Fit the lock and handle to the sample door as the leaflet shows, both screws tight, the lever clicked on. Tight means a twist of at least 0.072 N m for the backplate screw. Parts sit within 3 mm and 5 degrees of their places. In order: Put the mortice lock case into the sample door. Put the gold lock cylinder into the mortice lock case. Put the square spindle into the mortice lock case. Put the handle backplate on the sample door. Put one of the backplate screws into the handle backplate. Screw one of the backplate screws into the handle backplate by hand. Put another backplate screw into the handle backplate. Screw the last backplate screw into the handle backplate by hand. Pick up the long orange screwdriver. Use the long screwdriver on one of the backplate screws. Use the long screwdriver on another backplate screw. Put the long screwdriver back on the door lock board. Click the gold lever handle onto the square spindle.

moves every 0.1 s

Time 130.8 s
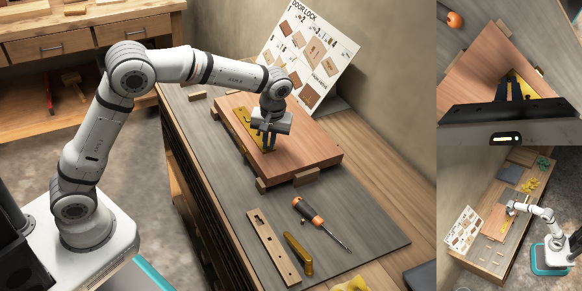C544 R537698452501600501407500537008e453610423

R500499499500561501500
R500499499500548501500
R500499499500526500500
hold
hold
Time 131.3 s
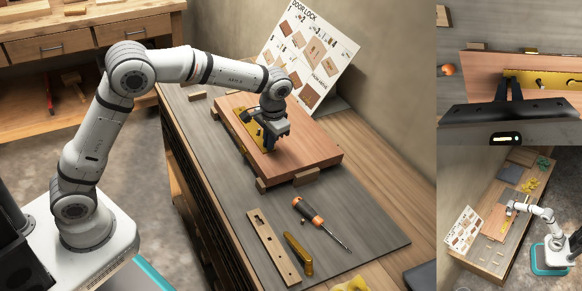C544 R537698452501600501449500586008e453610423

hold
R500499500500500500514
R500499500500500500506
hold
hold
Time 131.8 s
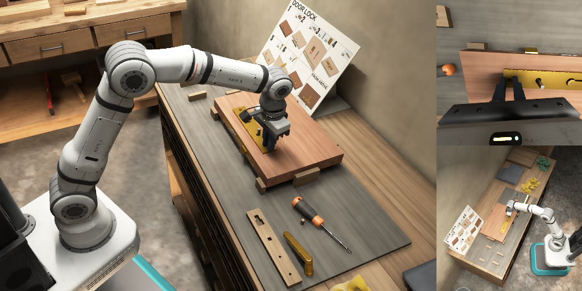C544 R537698452501600501449500586014e453610423

hold
hold
R500500500499487500500
R500500500499465500500
R500500500500447500500
R500500499500441500500
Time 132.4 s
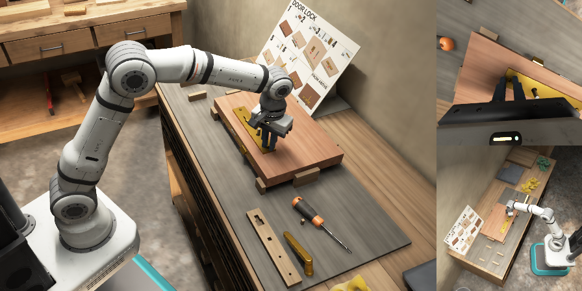C544 R537698452501600500413500550014e453610423

R500500499500440500500
R499500500499439499500
R500500500500439499500
R500499500500440499500
R500500500499440500500
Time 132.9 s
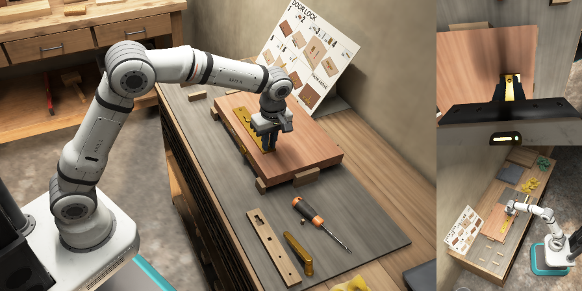C544 R537698452501600501413501450014e453610423

R500500500499439500500
R499500500499439500500
R500500500500440500500
R500499500500440499500
R500499500500440499500
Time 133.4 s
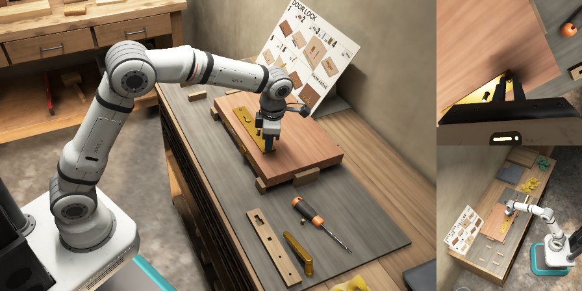C544 R537698452501600501489501401014e453610423

R500500499499440499500
R500500500499439500500
R500500500499439500500
R500500500500440500500
R500500500500440499500
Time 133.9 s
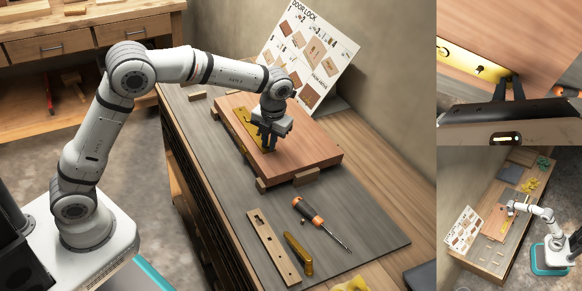C544 R537698452500600501586500450014e454610423

R500500500499440499500
R500499500499439499500
R499499500499439500500
R500500500500440500500
R500500500500440500500
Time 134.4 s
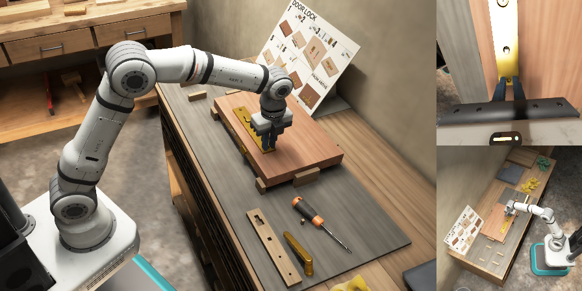C544 R537698452500600500587500550014e454610423

R500500500500440499500
R500500500500439499500
R500500500499439499500
R500500500499440499500
R500500500500452500500
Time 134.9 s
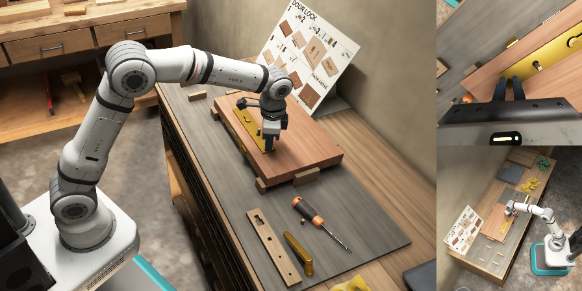C544 R537698452501600500501500600014e453610423

R500499500500474500500
hold
hold
R499500499500501500486
hold
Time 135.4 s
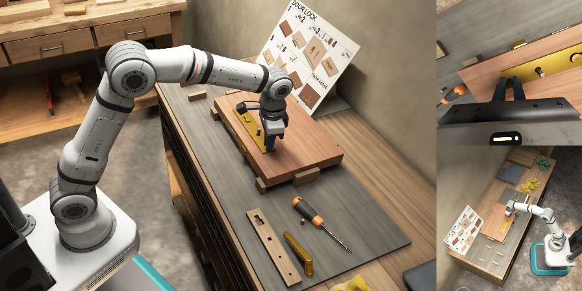C544 R537698452501600500488500599014e453610423

R500500500
hold
hold
hold
R500500500500512500500
R500500500501534500500
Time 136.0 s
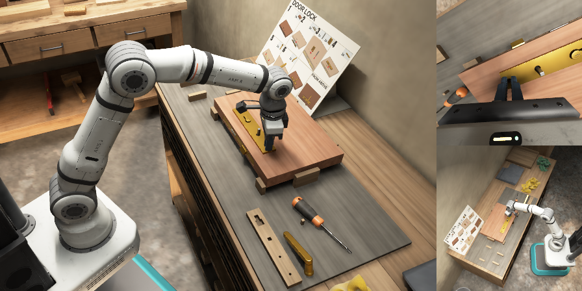C544 R537698452501600500499500600008e453610423

R500500500501552500500
R500500500501560500500
R500500500500561501500
R500500500500560501500
R500500500500560501500
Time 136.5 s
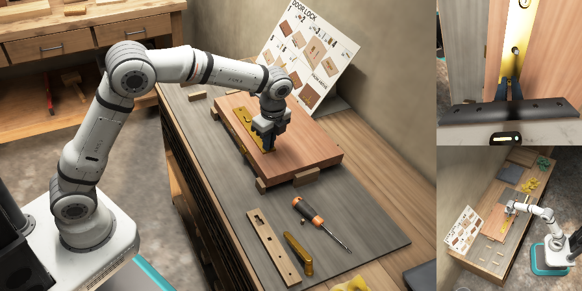C544 R537698452500600500585500553008e453610423

R500500500501560500500
R500500500501561500500
R500500500501561501500
R500500500500560501500
R500500500500560501500
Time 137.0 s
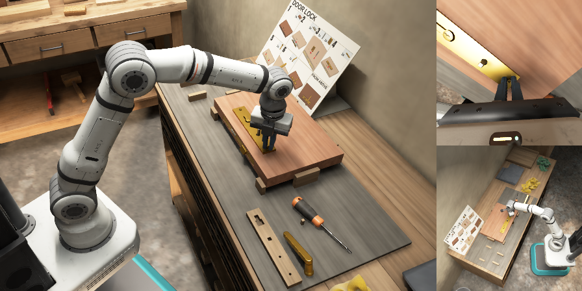C544 R537698452501600500588500453008e453610423

R500500500500560500500
R500500500501561500500
R500500500501561501500
R500500500501561501500
R500500500501560501500
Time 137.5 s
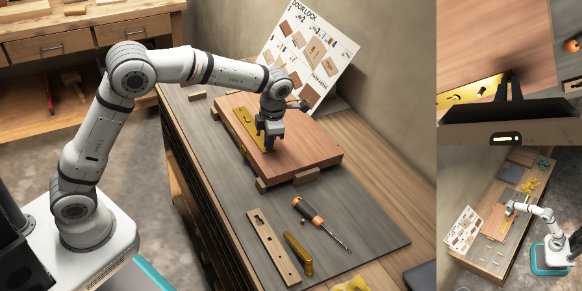C544 R537698452500600500503500400008e454610423

R500500500501560500500
R500500500501560500500
R500500500500560500500
R500500500500560501500
R500500500501561501500
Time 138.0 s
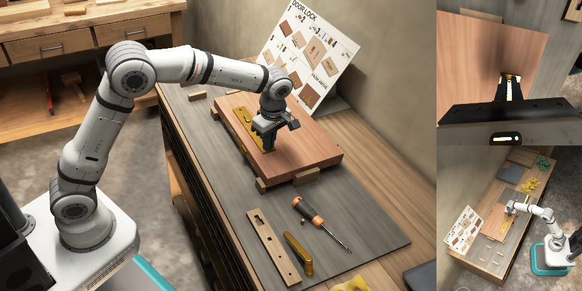C544 R537698452500600500415500447008e454610423

R500500500501561500500
R500500500500561500500
R500500500500560500500
R500500500501560500500
R500500500501560500500
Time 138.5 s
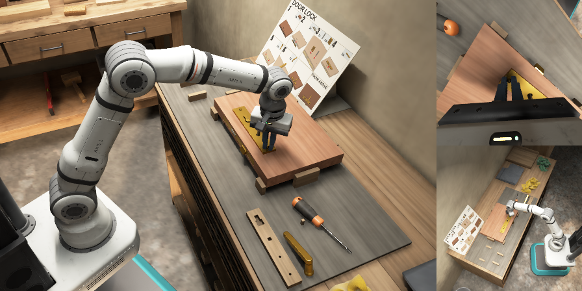C544 R537698452501600500407501537008e453610423

R500500500501561501500
R500500500500548501500
R500500500500526500500
hold
hold
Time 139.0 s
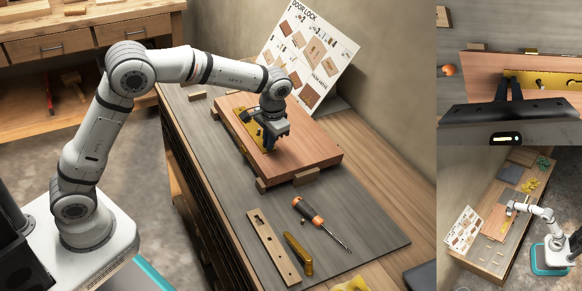C544 R537698452501600500449500586008e453610423

hold
R501500500500500500514
R501500500500500500506
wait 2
R500500500500487500500
R500500500500465500500
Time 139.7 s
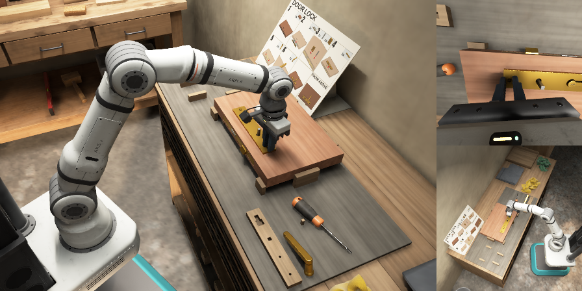C544 R537698452501600500444500583014e454610423

R500500500500447500500
R500500500500441499500
R500500500500440499500
R500500500499440499500
R500500500499439500500
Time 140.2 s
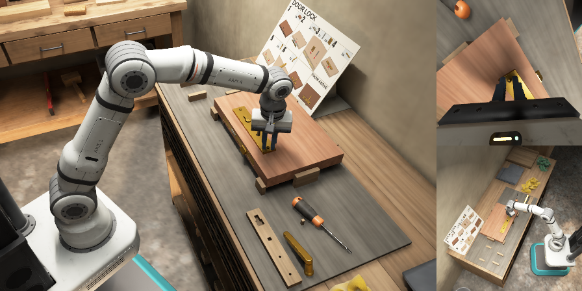C544 R537698452501600500400501500014e453610423

R500500500499439500500
R500500500500439500500
R499499499500440499500
R500500499500440499500
R500500500499440499500
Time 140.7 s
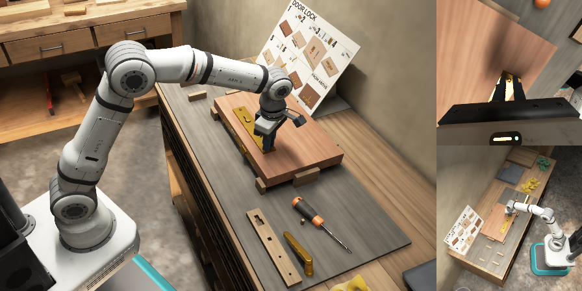C544 R537698452501600500441501419014e453610423

R500500500499439500500
R500500500499439500500
R500500500500440500500
R500500500500440500500
R500499500500440499500
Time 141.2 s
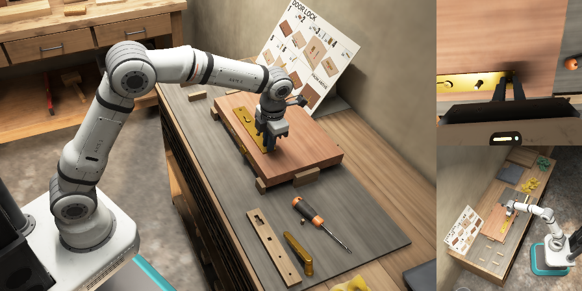C544 R537698452500600501550500413014e454610423

R500499500499439499500
R500499500499439499500
R500500500499440500500
R500500500500440500500
R500500500500440499500
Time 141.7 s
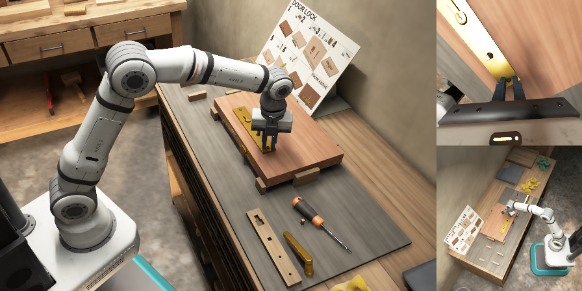C544 R537698452500600500600500500014e454610423

R500500500500439499500
R500500499499440499500
R500500500499440500500
R500501500499440500500
R500501500500439499500
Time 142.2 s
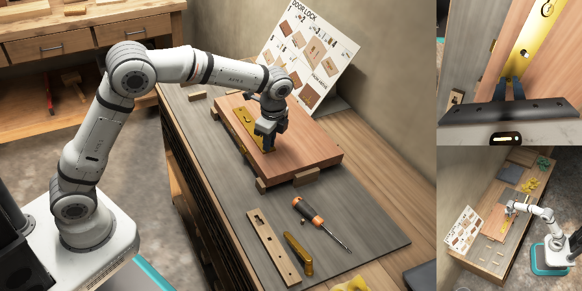C544 R537698452500600500550500586014e454610423

R500501500500439499500
R500501499500452500500
R500501500500474500500
hold
hold
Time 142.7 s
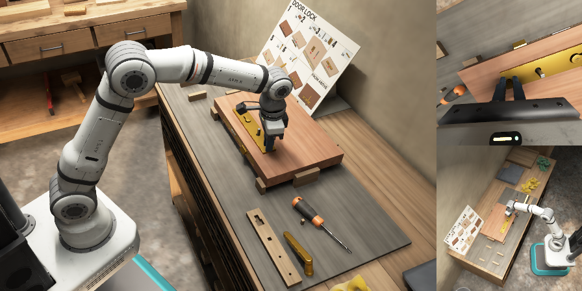C544 R537698452501600500487500599014e453610423

R501501500500501500486
hold
hold
hold
hold
hold
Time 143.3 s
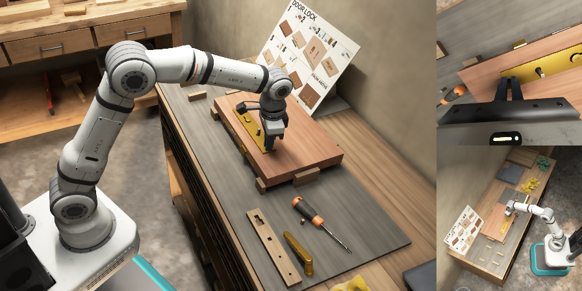C544 R537698452500600500488500599008e454610423

R500501500500512500500
R500501500500533500500
R500501500500550500500
R500501500501557500500
R500501500501558500500
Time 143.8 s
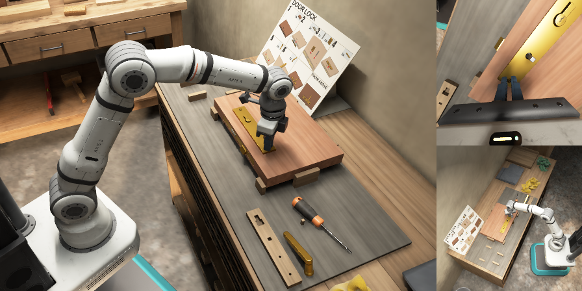C544 R537698452501600500543500590008e453610423

R500501500501559501500
R500501500500558501500
R500501500500558501500
R500501500500557500500
R500501500501557500500
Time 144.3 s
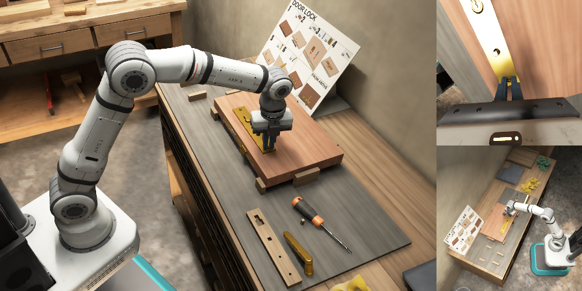C544 R537698452501600500600499503008e453610423

R500501500501558501500
R500501500501558501500
R500501500500558501500
R500501500500557500500
R500501500501557500500
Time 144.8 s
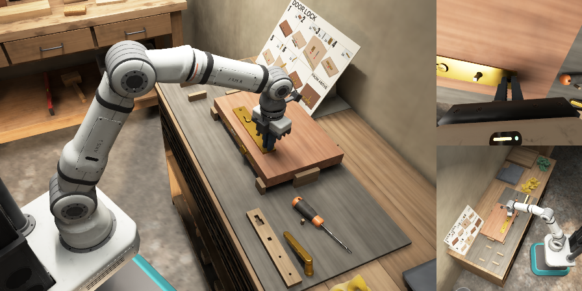C544 R537698452501600500557500418008e453610423

R500501500501557500500
R501501500501558501500
R500501500500557501500
R500501500501557501500
R501501500501557500500
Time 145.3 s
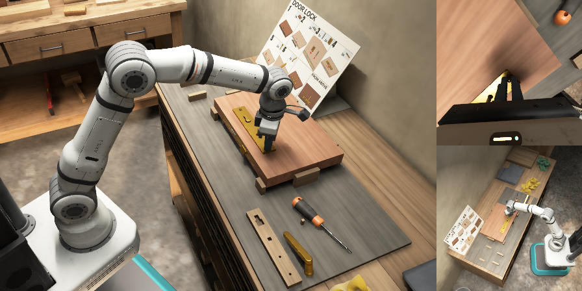C544 R537698452500600501462501407008e453610423

R500501500501558500500
R500501500500557500500
R500501500500557501500
R500501500500557501500
R500501500501557501500
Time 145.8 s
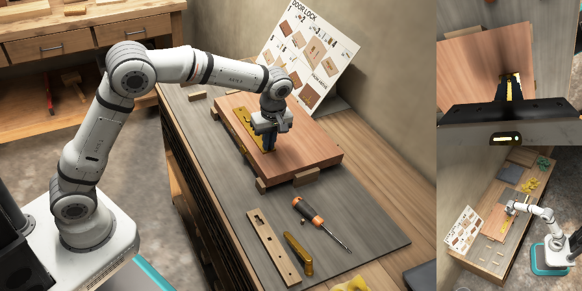C544 R537698452500600500402500481008e454610423

R500501500501557500500
R500501500500558500500
R500501500500558500500
R500501500500546500500
R500501500500525500500
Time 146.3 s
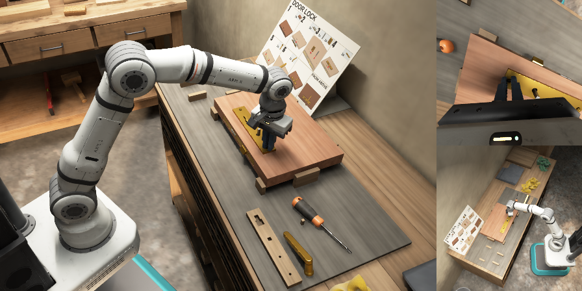C544 R537698452501600500423500564008e453610423

hold
hold
hold
R501501501500499500514
R501501501500499500512
hold
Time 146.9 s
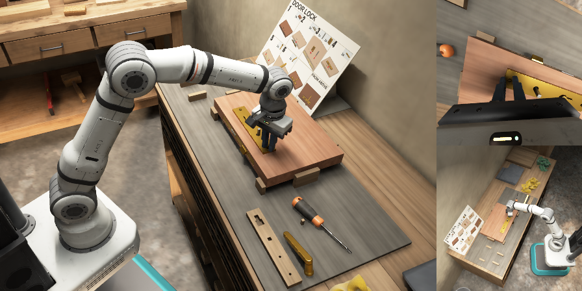C544 R537698452501600500425501566018e454610423

hold
hold
hold
R499493501
R499484501
R500478500
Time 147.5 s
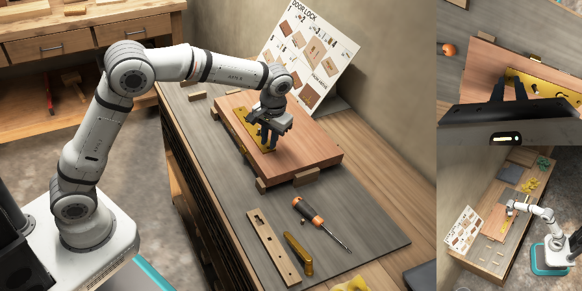C544 R537694452501600500425501566020e453610423

R500480500501496500500
R500488500500477500500
R500495500500455500500
R500500500499442500500
R500500500500440500500
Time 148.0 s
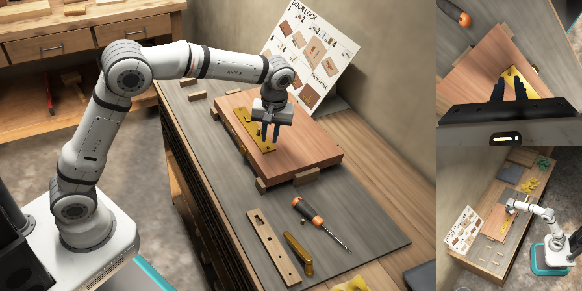C544 R537690452500600500401500511020e452609422

R500500500500440499500
R500500499500440499500
R500500499499440499500
R500500500499440500500
R499500500500439500500
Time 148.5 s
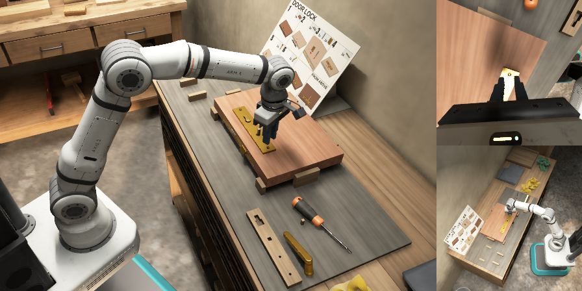C544 R537690452501600500440500420020e452609422

R500500500500439500500
R500499500500440499500
R500500500499440499500
R500500500499439500500
R500500500499439500500
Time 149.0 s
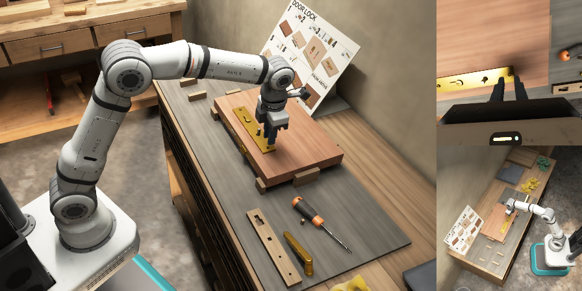C544 R537690452500600500540500409020e452609422

R500500500500440500500
R499500500500440499500
R500499499500440499500
R501500498499443499500
R504501491498458499500
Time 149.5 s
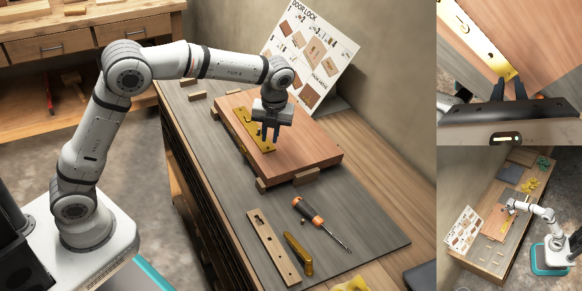C544 R537690451501600500599499485020e452609422

R508503483497475498500
R513504473495484498500
R517506467494483497534
R519507463494481497500
R519506462493481497500
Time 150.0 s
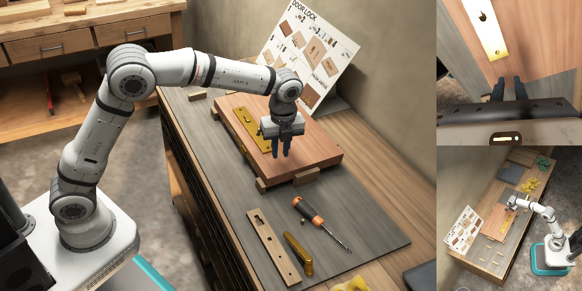C544 R544693439505600494599496515020e454610419

R519506461493481497500
R519507462492481498500
R518507462492481498500
R518506462492481498500
R518510464492483499500
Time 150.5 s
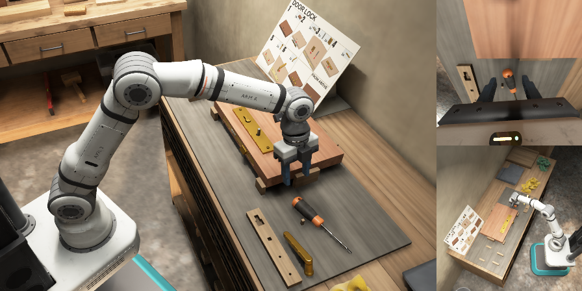C544 R554696417513598483586497550054e458612415

R517515467493485499500
R514520476495490499500
R508520485498495499500
R503514494499498500500
R501506498
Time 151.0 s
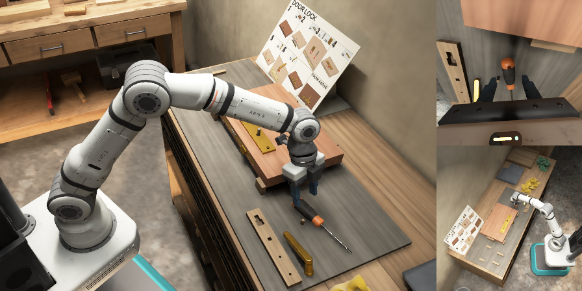C544 R559704409515597479579500561054e463615412

hold
hold
hold
R502509498
R503518496
R504524494
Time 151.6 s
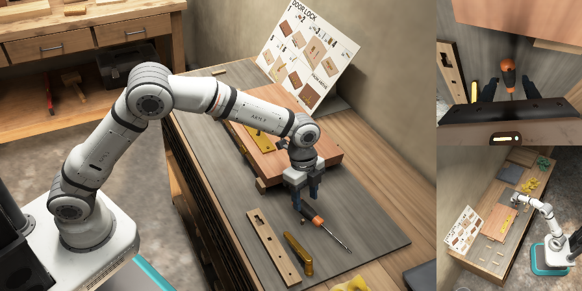C544 R560709408515597479579501561054e465616412

R503522495
R503517496
R502514497
R501507498
hold
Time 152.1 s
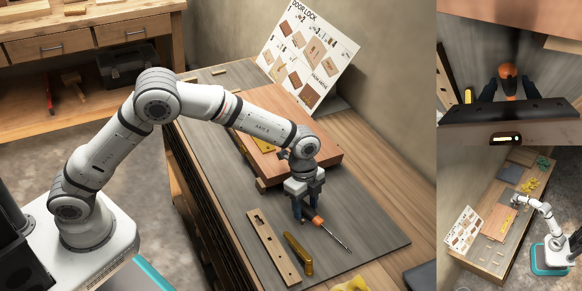C544 R561716406516597479579501561054e468619411

hold
R500500500499500501460
R500500500499500501460
R500500500500500500460
R500500500500500500460
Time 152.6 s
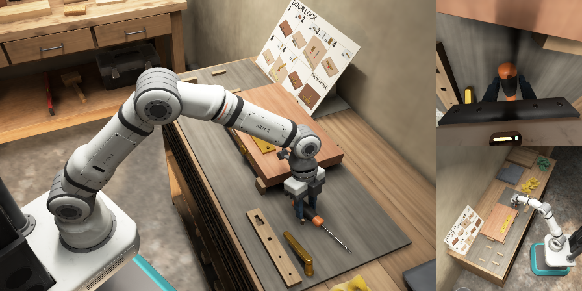C544 R561716406515596478579501561036e469619411

R500499500500500500460
R500500500
hold
hold
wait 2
R499487502501500500500
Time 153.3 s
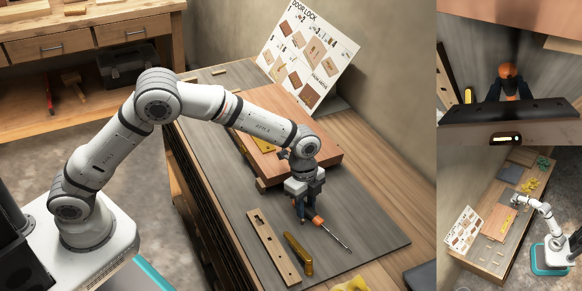C544 R561716406515596478579501561033e469619411

R498473505502501501500
R496458513506501502500
R493452521508502503500
R491448526511502503500
R490447529512502504500
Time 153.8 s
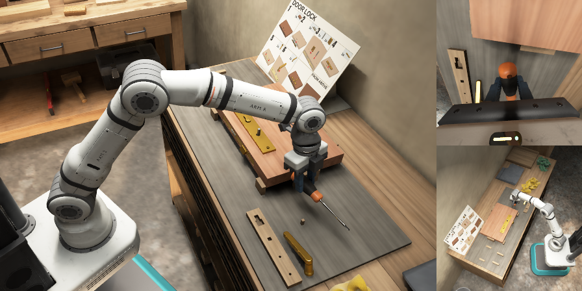C544 R557694415511599490581497559033e462614411

R490448530513502505500
R489449532513502505500
R488450534514503505500
R487451536515503506500
R486457539516503507500
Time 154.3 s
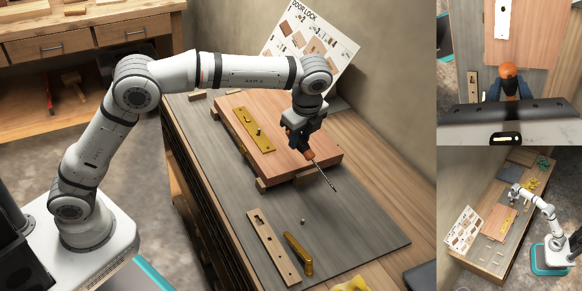C544 R552669431502599514584491553033e459612412

R484464543518503508500
R482476544519504508500
R481487544519504509500
R481495544519504509500
R480497544518503509500
